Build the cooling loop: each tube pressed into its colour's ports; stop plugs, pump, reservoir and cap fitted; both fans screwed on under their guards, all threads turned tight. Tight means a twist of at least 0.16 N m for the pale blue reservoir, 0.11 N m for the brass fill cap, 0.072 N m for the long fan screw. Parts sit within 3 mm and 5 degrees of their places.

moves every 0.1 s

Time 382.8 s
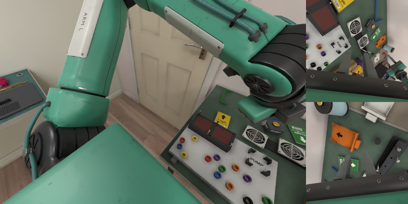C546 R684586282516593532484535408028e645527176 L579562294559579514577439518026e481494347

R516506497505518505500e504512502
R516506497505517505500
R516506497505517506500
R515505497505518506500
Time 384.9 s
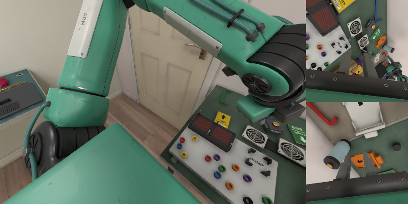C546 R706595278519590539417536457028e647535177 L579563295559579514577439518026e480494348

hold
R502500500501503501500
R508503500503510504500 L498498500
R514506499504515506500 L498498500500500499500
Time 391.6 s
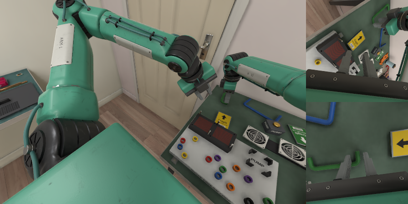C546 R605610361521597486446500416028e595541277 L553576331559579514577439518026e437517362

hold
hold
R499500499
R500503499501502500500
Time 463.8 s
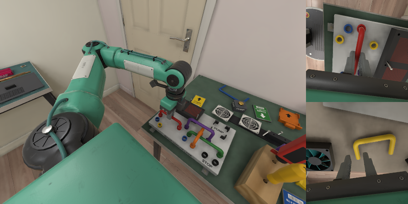C546 R651611212489597477592501460028e634558134 L521604326499600498566502575010e440551372

L499505500
L499505500
L499505500
L499505499
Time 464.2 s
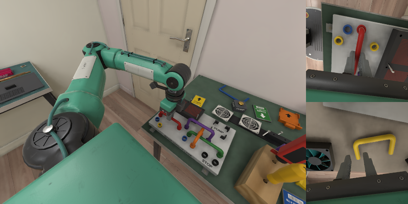C546 R651611212489597477592501460028e634558134 L520606326499600498566502575010e440552372

L499499500
hold
L499500500
hold
hold
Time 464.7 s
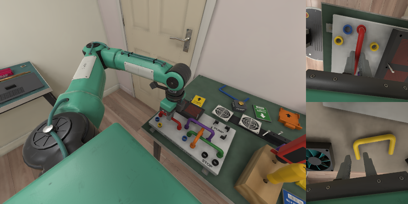C546 R651611212489597477592501460028e634558134 L520606326498600498566502575010e440553372

hold
L499504499
L499508499
L499511499
L499513500
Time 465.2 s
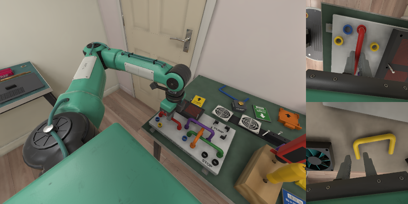C546 R651611213489597477592501460028e635558135 L521607327499600499566502575010e440553372

hold
L499512500
L499508500
L499503500
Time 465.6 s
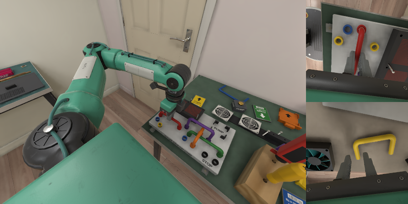C546 R651611213489597477592501460028e635558135 L521607327499600499566502575010e440553372

L499501500
L499499500500500500510
L499499500500500500509
hold
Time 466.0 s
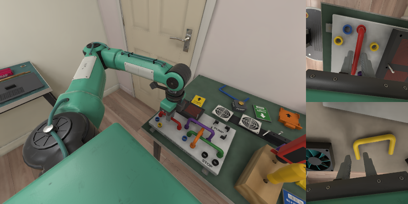C546 R651610212489597477592501460028e634558134 L521606326499600498566502575019e440553372

hold
hold
hold
R499504500 L499493499
R499508500 L499486499
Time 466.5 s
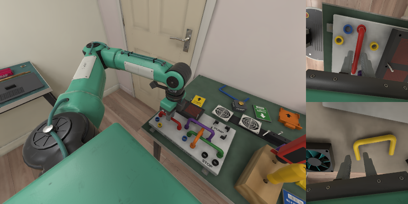C546 R651612212489597477592501460028e634558134 L521604326499600498566502575019e440553372

R499511500 L499479500
R499512500 L499475500
R499510500 L499477500
R499506500 L499483500
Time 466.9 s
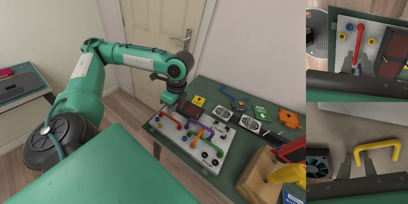C546 R651617212489597477592501460028e634559135 L521595326499600498566502575019e440549372

R499502500 L499491500
hold
hold
R499499500500500499472
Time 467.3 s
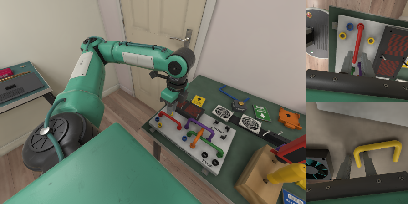C546 R651617212489597477592501460024e635559135 L521594326499600498566502575019e440548372

hold
hold
hold
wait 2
R499493500
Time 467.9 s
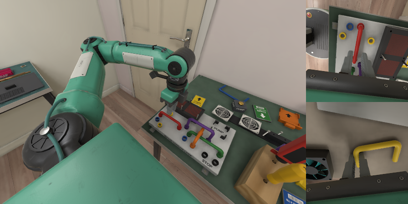C546 R651617213490597477592500460010e635559135 L521594326499600498566502575019e440548372

R499484500
R499470499
R498459499500499501500 L499499500
R494451501501498501500 L500497499499498499500
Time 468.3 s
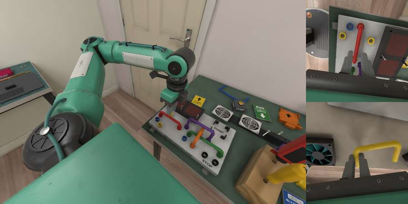C546 R651603213490597477592501461010e634557134 L521594326499600498566502575019e440548372

R490449503501498501500 L501495498499496499500
R487457504502497502500 L502493497498494498500
R487468504502496502500e503492505 L503492496498493498500e501494499
R486475504502496502500e501488504 L503491496498492498500
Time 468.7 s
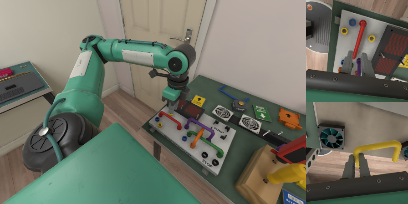C546 R646587214489597480594504466010e635555136 L522591325501600496559503581019e440546371

R485474505503496502500e501484503 L504491496498492498507e500495500
R476469508505494504500e501484505 L506487494496489496500
R467463512506491505500e502483505 L508483492495485496500
R460462514508489506500e503484508 L509481491494482496500
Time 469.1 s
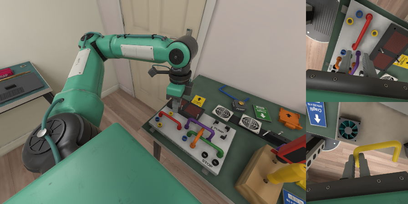C546 R637575217486598485596510475010e636548137 L525586323506599491546505589026e440544371

R456466517509488506500 L510482491493482496500
R453471519510487506500 L510482491493482496500
R452475521511487506500 L510482490493483496500
R452479523512486506500 L509482490493483497500
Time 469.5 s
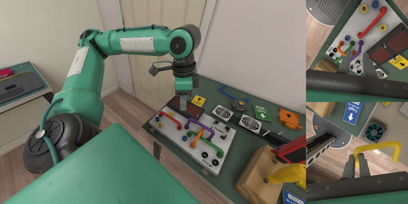C546 R615561226479598497598521498010e637542141 L530578319516597484518513597026e441541371

R453482525512486506500e506485515 L510482490492483497500
R454486527512486506500e506483519 L511482490491483497500
R455489529513486505500e506484521 L511483490491483498500
R456491532514486504500 L510483490491483498500
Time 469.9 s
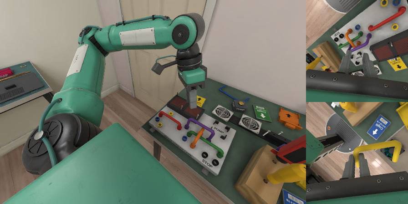C546 R598556236472596507595526520010e640536149 L535571315523595477496524597026e442539371

R458493533514486504500 L511483490491483498500
R459496535514486504500 L511484489490484499500
R461498537514486503500e508487534 L512485489490484499500
R462500539514486502500e508487536 L512485489490484499500
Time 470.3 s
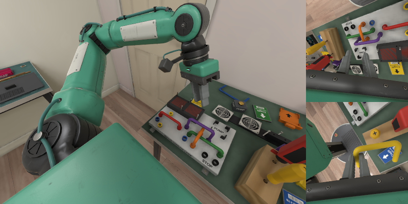C546 R579554252465592520586523546010e643529162 L541564310532590471471539587026e444536370

R463502540515486502500e507490539 L512485488489484499500
R464506542516487502500e506494541 L513487487489484500500
R466509543516488501500e505496544 L514488487489485500500
R467513544515488501500e504499547 L515490486488485500500
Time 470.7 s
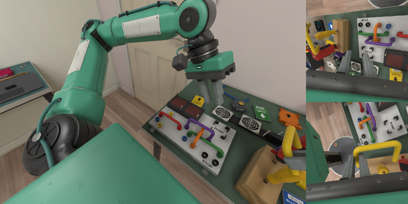C546 R564558270459586531575512565010e645525179 L547559305539585465452552571026e447534370

R468517543515488501500 L516493485488485500500
R473522536513490500500 L517499483489487500500e514496499
R480524527511493500500 L518504483491490500500e515496500
R489520515507496500500 L514507486494494500500
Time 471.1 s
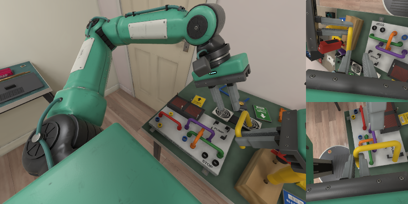C546 R554567283454580539565501576010e646527196 L554559299545580460441560553026e452532370

R495515506 L509507490497497500500
R498508502 L504505495
hold
hold
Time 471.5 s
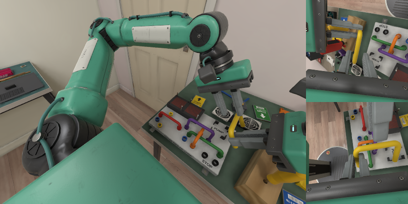C546 R554570284454579539565500576010e646528199 L556561297546579459440561551026e455532370

hold
L499499499
hold
hold
R500500499
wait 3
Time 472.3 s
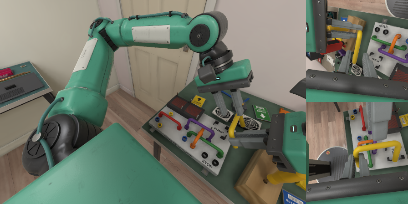C546 R554570284454579539565500576010e646529199 L556561297546579459440561551026e455532370

L502504497
L505508495
L507511493
L506511493
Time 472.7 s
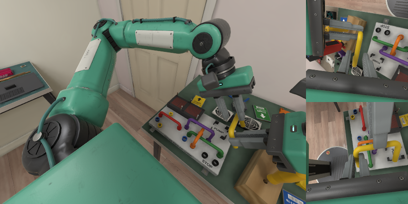C546 R554570284454579539565500576010e646529199 L558564296546579459440561551026e457533370

L505509494
L503506496
L501503497
L500501498
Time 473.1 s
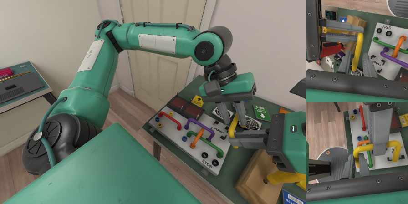C546 R554570284454579539565500576010e646529199 L560567294546579459440561551026e460534371

L500500499
hold
L500499499500500500474
hold
hold
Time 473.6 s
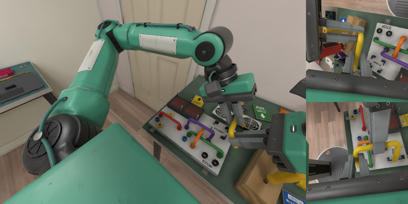C546 R554570284454579539565500576010e646529199 L560567294546579459440561551014e460534371

hold
R499499499501500500500
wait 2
R499499499500500500514
hold
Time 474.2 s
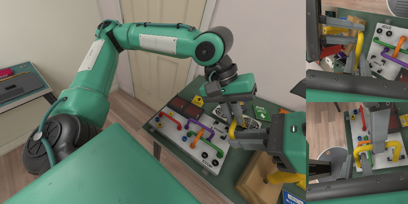C546 R554570284454579539565500576019e646529199 L560567294546579459440561551010e460534371

hold
L499500499
R500500499
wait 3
R502494497 L495497503500500501500
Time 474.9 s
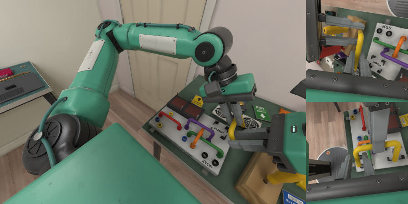C546 R554570284454579540565500576024e646529198 L560567294546579459440561551010e460534371

R506488495 L490495507502500502500
R511486496 L480496515505500505500
R516488501500501500496 L470500523508500508500e476495498
R522496515499502499500 L463507529510500511500e472495497
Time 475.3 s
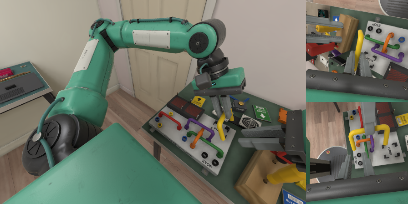C546 R559565284454579540565500576020e647529194 L552567300540584464436554555010e453533370

R527504529499503499500 L460512532511501513500e473498497
R531511538498504499500 L460516534512500514500e476500497
R533514541498504498500 L460519533512500515500e478501497
R533515542499504498500 L460523531512500515500e480502497
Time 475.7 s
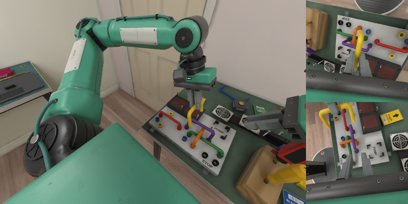C546 R570568296457581540569501573020e647533200 L537572312525594477429534561010e442532369

R533516542499504498500 L461527530512500514500
R532517543499505498500e498508526 L465531527512500512500
R532517543499505499500e496507528 L469535524510500511500
R532517543499505499500e495507529 L478535517507500508500
